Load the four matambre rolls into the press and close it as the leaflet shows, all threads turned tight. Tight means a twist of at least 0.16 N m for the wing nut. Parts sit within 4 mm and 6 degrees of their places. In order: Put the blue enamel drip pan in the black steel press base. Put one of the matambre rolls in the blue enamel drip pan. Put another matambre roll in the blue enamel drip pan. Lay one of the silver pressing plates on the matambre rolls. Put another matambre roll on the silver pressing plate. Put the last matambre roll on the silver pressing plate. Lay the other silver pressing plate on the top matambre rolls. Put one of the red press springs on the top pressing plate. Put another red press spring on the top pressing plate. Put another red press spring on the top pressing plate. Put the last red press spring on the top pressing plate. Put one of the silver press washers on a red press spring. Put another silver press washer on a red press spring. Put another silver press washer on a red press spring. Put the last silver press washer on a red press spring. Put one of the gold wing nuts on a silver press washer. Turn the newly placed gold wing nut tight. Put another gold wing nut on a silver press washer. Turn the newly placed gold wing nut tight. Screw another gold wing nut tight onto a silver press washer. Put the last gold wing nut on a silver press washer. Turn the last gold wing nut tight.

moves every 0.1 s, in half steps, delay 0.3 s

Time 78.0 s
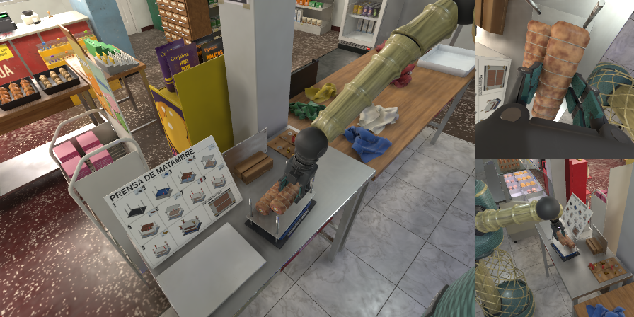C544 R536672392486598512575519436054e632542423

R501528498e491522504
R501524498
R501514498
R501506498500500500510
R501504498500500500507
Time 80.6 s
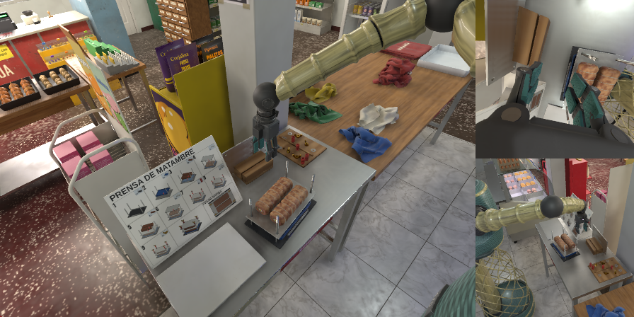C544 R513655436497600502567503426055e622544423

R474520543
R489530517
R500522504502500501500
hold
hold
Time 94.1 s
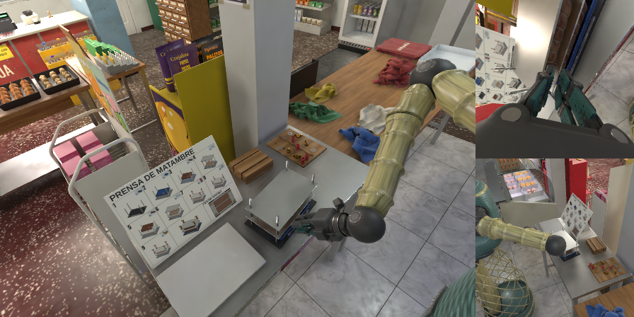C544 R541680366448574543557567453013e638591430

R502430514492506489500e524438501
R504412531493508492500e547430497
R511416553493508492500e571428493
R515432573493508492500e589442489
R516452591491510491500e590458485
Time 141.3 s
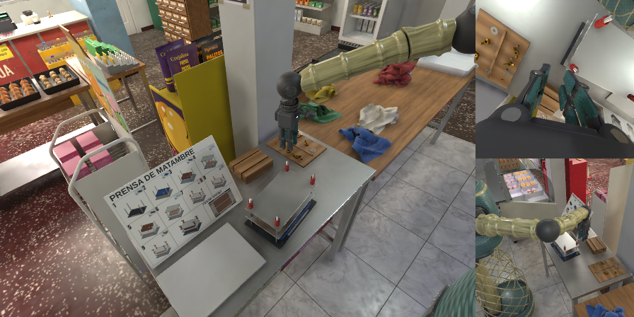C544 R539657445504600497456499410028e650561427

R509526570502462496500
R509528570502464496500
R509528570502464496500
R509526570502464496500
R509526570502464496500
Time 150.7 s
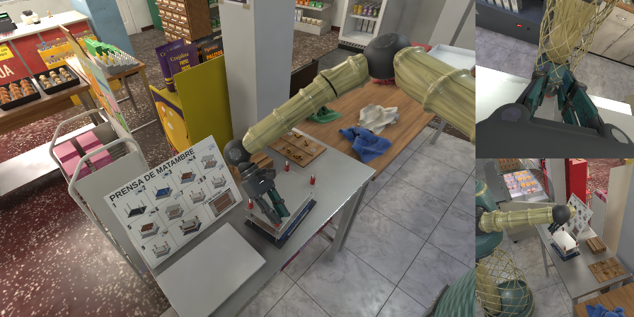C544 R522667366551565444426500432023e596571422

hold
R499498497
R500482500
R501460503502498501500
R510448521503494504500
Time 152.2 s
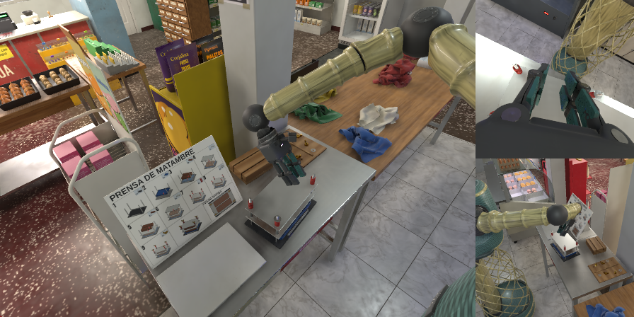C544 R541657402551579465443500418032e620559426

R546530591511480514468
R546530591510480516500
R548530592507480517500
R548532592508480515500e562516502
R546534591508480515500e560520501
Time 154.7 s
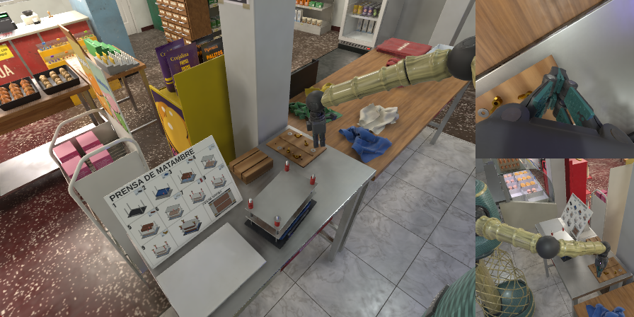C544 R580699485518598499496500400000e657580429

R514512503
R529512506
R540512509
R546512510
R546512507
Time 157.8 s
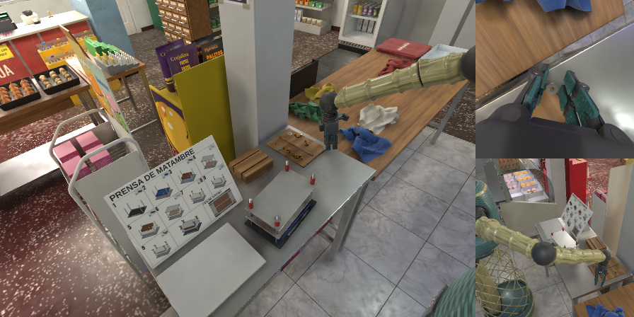C544 R596702488517598499496500400029e668582427

hold
hold
R499500497500500500488
hold
hold
hold
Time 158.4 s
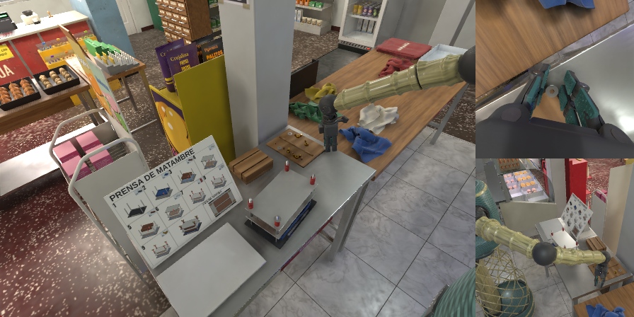C544 R596704488517599499496500400029e667583427

hold
R500500500500500500494
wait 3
R498474499
R497446496
R491418491
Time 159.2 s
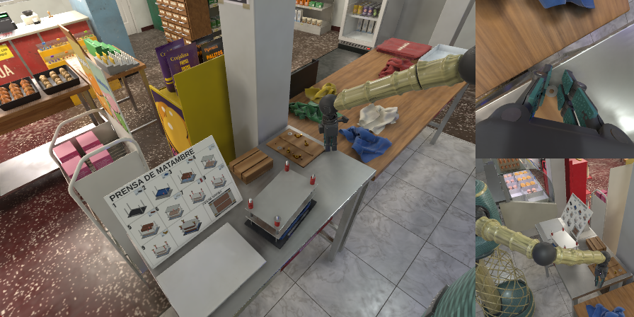C544 R596704488517599499496500400021e667583427

R483404480
R469404464
R456414451
R444428438e498476499
R437440430
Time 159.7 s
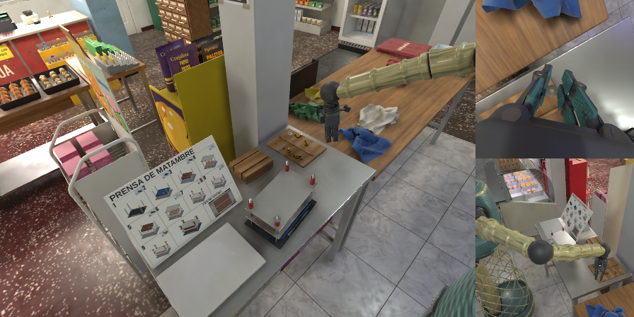C544 R593683484517599500496501400021e673573425

R433452425498500499500
R430458422
R427464418
R427470418
R427476418
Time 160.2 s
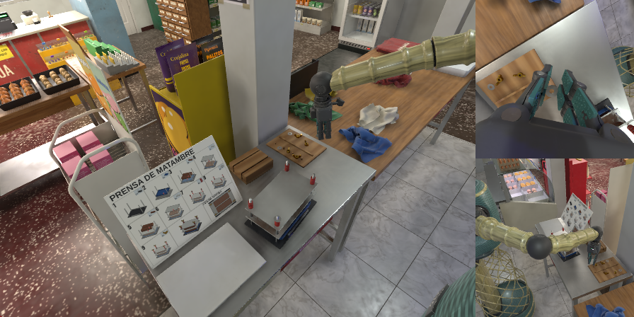C544 R576668465517598500496501400021e670566425

R429480419e452488507
R425482417e447490507
R426486415e441488506
R426488415e435488505
R425488417
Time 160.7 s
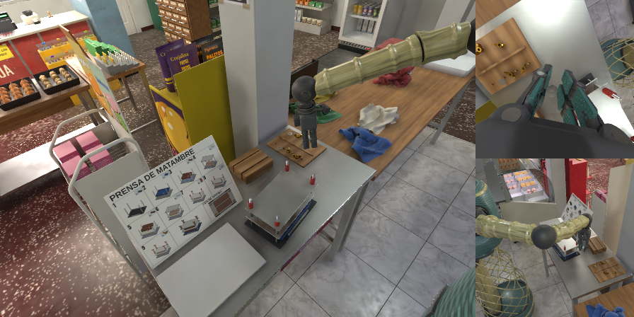C544 R556661443517598500496500400021e657561427

R427490418
R429490419
R428492416
R425492417e420496495
R425494417e420498493
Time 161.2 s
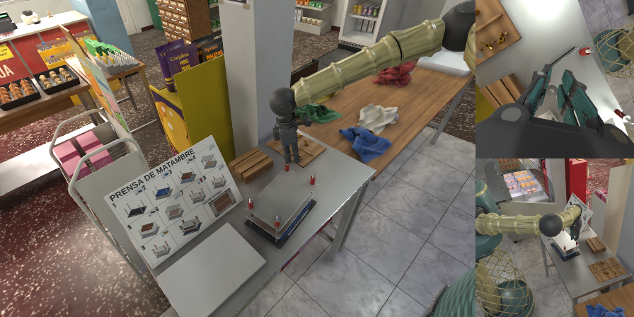C544 R536658420517598499496500400021e638557427

R427494418e416498489
R429496419
R429502419
R436508427
R450518443
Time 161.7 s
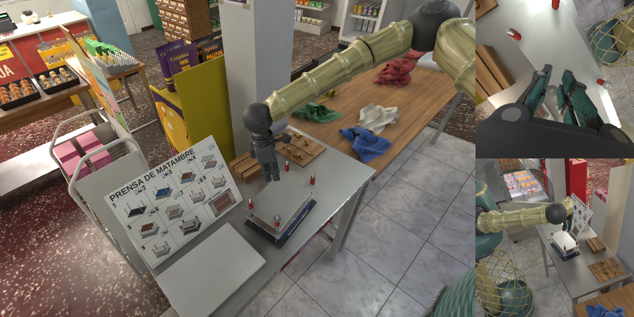C544 R516657397518598499496500400021e614555424

R473524469
R492526489
R500518500
hold
hold
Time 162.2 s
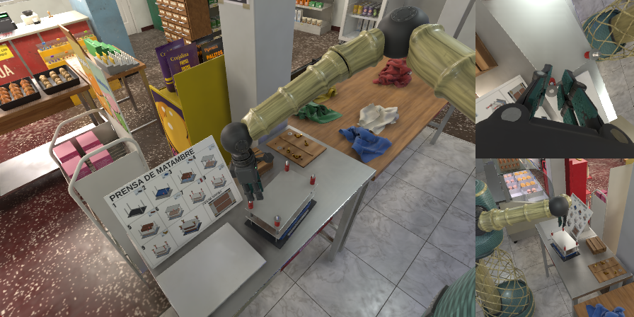C544 R505662385517598499496500400021e600557421

hold
R501500498
R501504498
R502506496
R502508496
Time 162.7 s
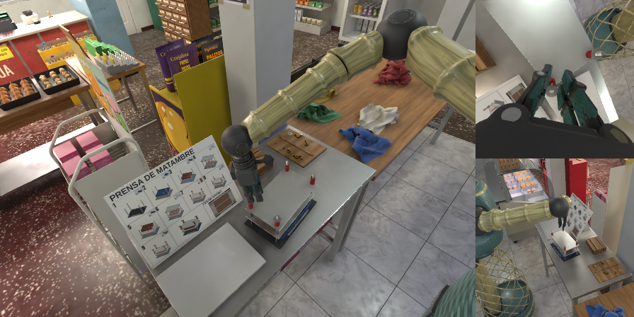C544 R505663385517599499496500400021e600558421

R501508498
R500510500
R500510500
R498510499
R498508499
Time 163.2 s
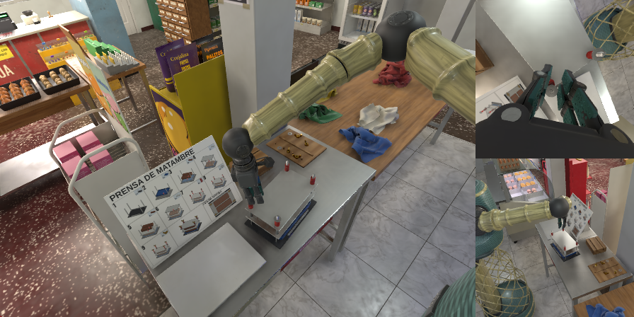C544 R505665384517599499496500400021e599559421

R501510498
R501510498
R500510500
R500508500
hold
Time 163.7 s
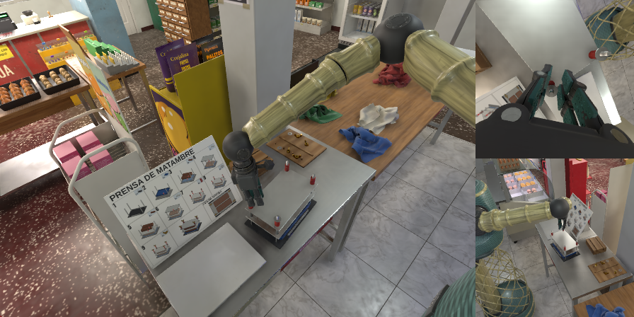C544 R505668384517599499496500400021e598561421

hold
R500502500500500500511
Re504506502
hold
hold
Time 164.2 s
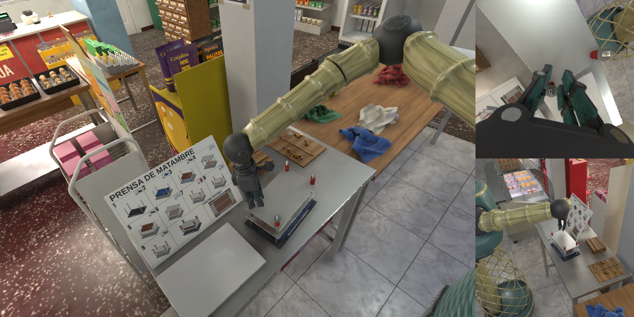C544 R505669384517599499496500400027e598561421

R499496497
R499482497
R501460503500498500500
R510446525500494500500
R520444553500492500500
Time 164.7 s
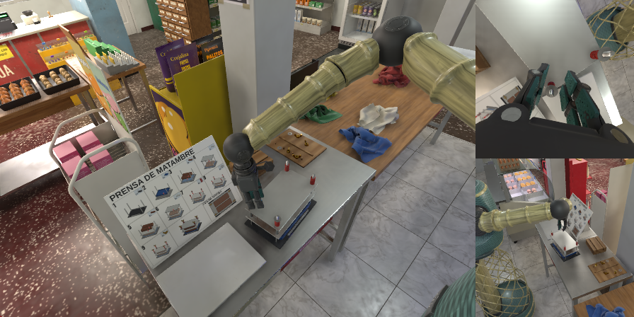C544 R505668384517599499496500400032e599561421

R530460578500490500500
R537480595500486500500
R539496600500486500500e557510516
R537504600501486498500e554512514
R537510600501484498500e548514511
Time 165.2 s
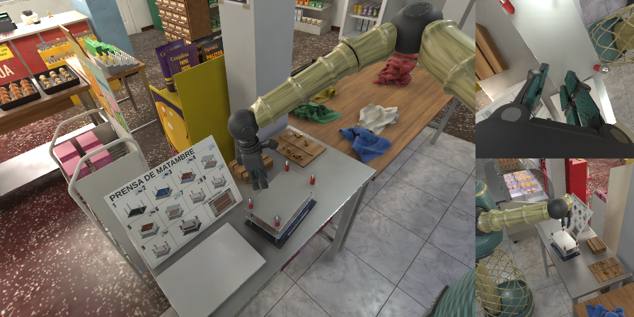C544 R511656401517599501505500400032e611555424

R537514600500484500500
R540518599502484501500
R540520599502484501500
R538522598502484501500
R536522597501482498468
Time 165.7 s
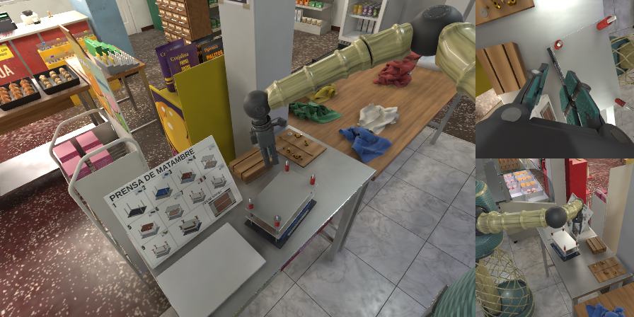C544 R522659428517599503519499402032e625560427

R536524597501482498500
R536526597502482501500
R538526598502482501500
R538526598502482501500
R536526597502484501500
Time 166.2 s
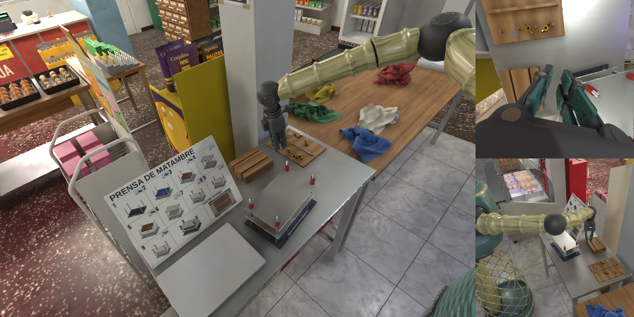C544 R532666456516599505535499406000e633565428

R536526597503484499500e504532505
R536528597503484499500
R536528597502484501500
R536530597502484501500
R533530593502484501500
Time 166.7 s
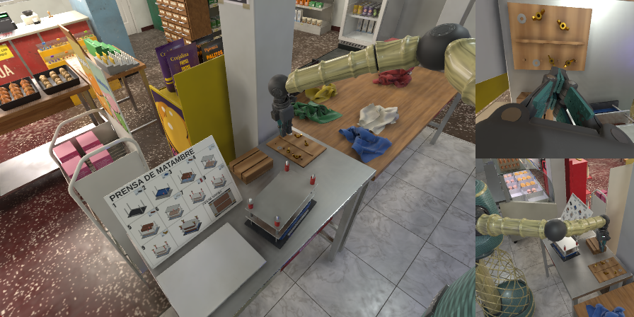C544 R543673484516598508550499413000e635572429

R532532595502484501500
R534532596502486501500
R533536591503488499500
R529540584504488500500
R518540558504492502500
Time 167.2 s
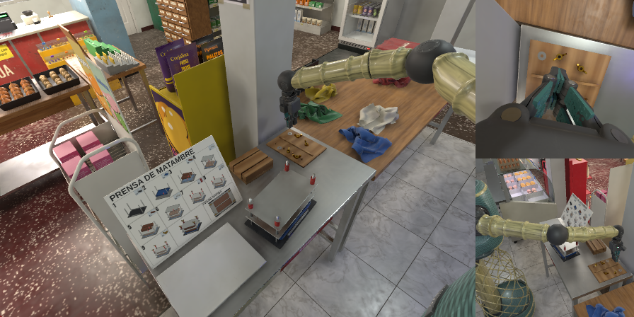C544 R553682511514599509562499421000e629583429

R509540527502496501500
R501528507503498499500
hold
hold
hold
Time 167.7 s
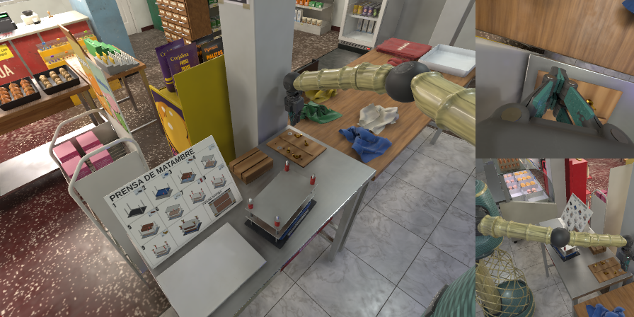C544 R559693524513599511567499426000e620595428

hold
R498500499
R496504496
R486518488500504500500
R480532486500508500500
R483542489
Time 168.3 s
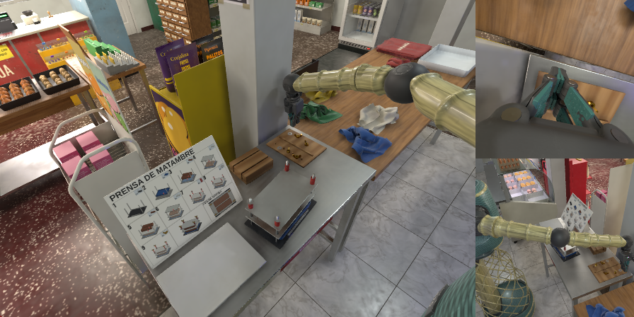C544 R558693524513598511567500426000e620595428

R492542494
R497530496
R504518497
R517512497
R530512498
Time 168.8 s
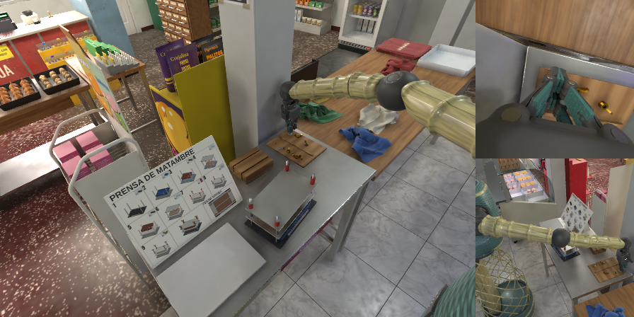C544 R555703522514598511564499423000e615602426

R539512498
R545512496
R542512492
R540512487
R539512481500504496500
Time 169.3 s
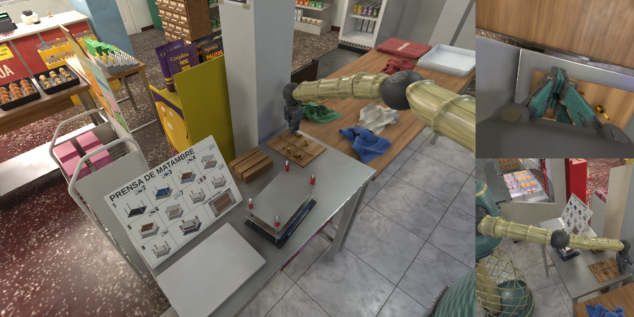C544 R560703521512599511564500423000e623599428

R536512478499508497500
R535512475499510497500
R532512472499512497500
R530512468499516497500
R528512467499518497500
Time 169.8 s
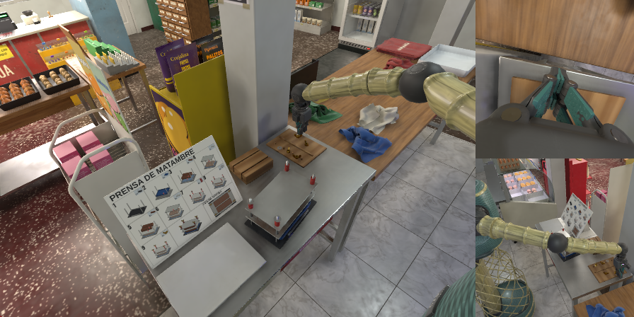C544 R569703517513599511561501421000e635594429

R526512466499520497500
R526512466499520497500
R526512466497520496500
R528512467497520496500
R527512469498518495500
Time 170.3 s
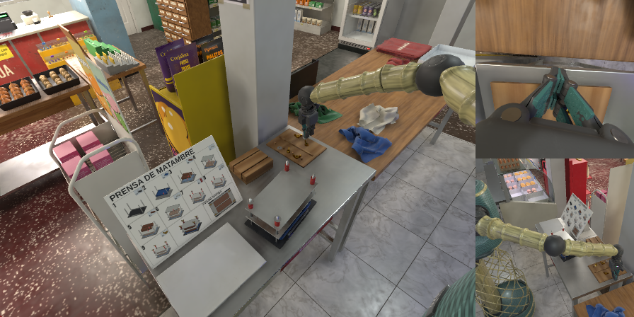C544 R576703510514599509547502411000e645590429

R523512472500514496500
R515512483497508496500
hold
R504512497499500497500
hold
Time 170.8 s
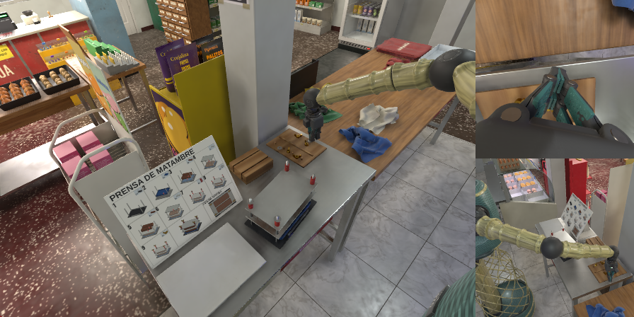C544 R581703503515599506532501405000e651588429

R504508497
R504496497
R503484499
R493474505
R487478507
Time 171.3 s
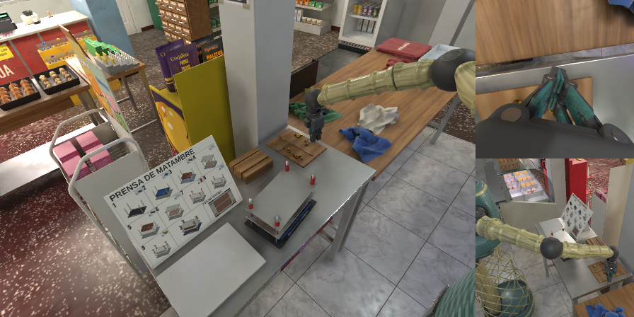C544 R581703503516599506531500405000e651587429

R491502504
R497524501
R501528498
R505518496500502500500
R512512486500508500500
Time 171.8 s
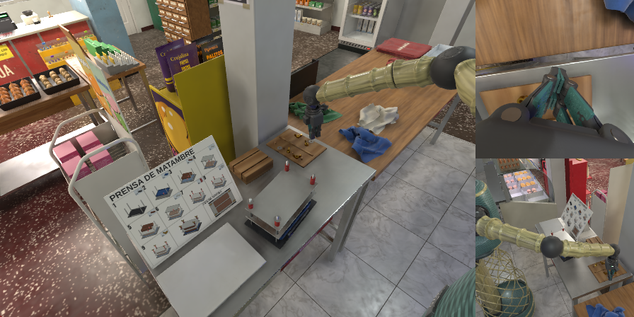C544 R580701504517598505532500405000e649587429

R521512477501512498500
R527512473501514498500
R530512472499516497500
R531512471497516496500
R526512471497516496500
